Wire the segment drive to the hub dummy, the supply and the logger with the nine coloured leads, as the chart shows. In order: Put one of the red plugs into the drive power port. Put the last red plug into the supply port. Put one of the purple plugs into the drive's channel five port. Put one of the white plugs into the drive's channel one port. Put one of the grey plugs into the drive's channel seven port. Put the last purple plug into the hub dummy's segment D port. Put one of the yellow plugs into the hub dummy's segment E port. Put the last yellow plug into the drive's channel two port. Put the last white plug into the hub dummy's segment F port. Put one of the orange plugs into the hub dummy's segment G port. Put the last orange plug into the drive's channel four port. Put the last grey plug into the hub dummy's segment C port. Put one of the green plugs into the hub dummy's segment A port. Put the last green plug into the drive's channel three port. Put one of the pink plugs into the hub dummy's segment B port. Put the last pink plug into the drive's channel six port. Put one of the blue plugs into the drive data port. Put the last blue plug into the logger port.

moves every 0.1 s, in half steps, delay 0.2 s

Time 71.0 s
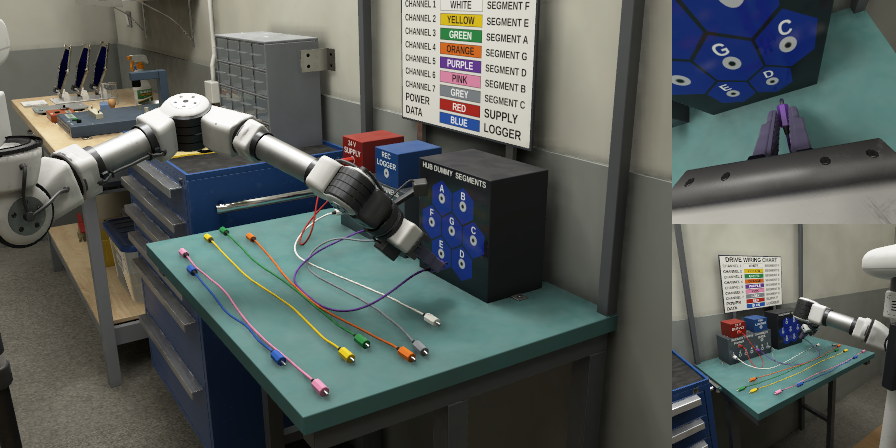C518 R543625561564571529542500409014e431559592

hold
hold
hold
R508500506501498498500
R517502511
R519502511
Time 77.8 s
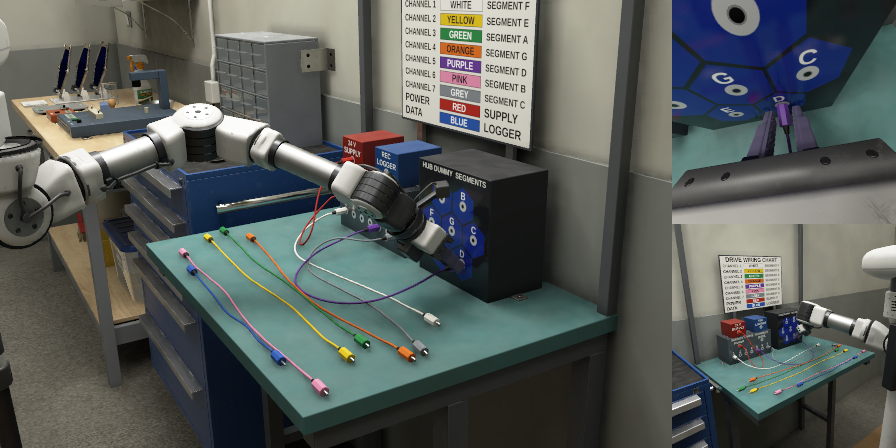C518 R552627567563570534547500412023e437563587

R459464476500506500500
R443456461499520502500
R440458453499530502500
R446466456500536500500
R455478456500538500500e453472528
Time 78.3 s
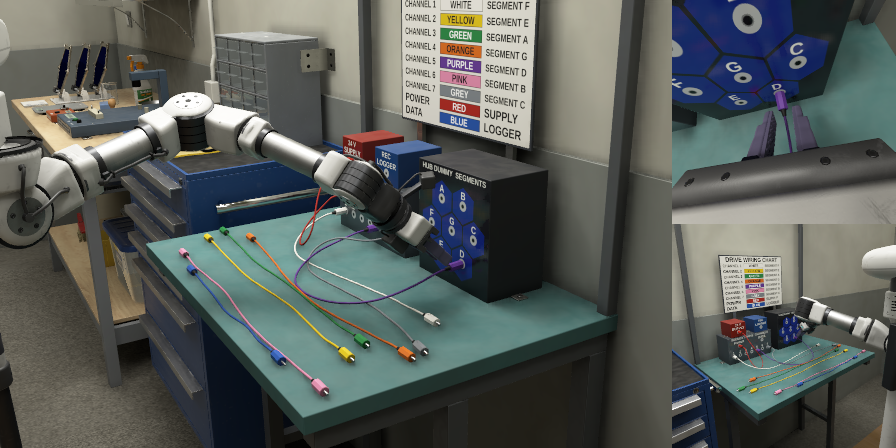C518 R542619561565571527539500408023e428555593

R459486456499540502500e458486526
R461492452501540503500e465516532
R463496453500538500500e469526532
R464498451500538500500e473516525
R464500451500538500500e473502518
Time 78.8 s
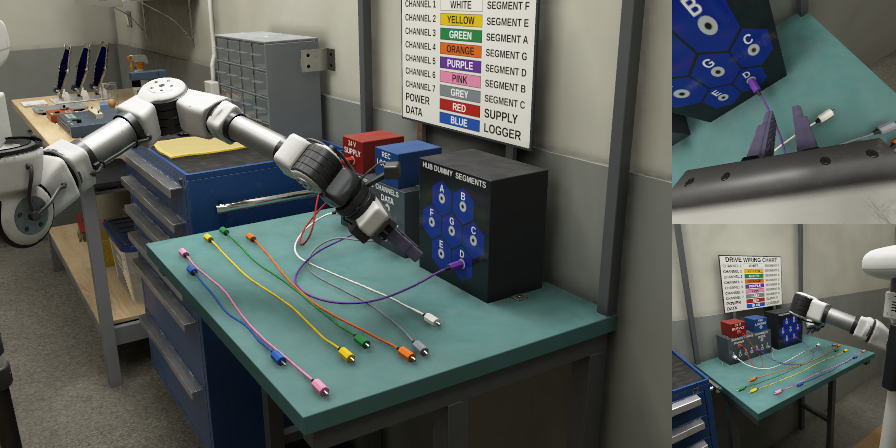C518 R530614549570571504505500400023e418555601

R464502447500540500500
R464504447500540500500
R464504447499538502500
R465506448499538502500
R464508447500538500500
